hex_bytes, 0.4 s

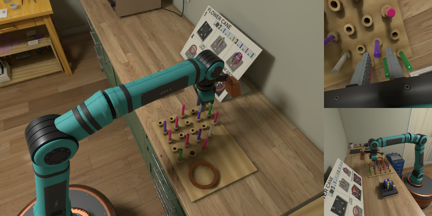R 161 754 637, 0 100 1, -24 -1 97, 28. Camera 861, 0 77 64, 100 0 0

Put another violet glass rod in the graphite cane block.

7F97FA824800800800BF9
